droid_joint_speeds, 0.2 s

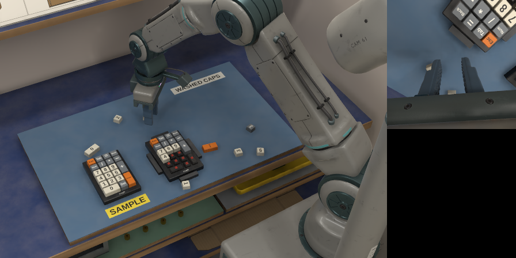R joints -25 39 -10 98 9 44 -33, 571 159 69, 0 0 -100, -69 72 0, 28. Torso joints 517. Camera -366 642 1104, 58 -38 -72, -52 -85 3

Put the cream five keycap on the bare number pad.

[0.29, 0.27, 0.20, -0.49, -0.16, 0.16, -0.94, 0.75, -0.007]
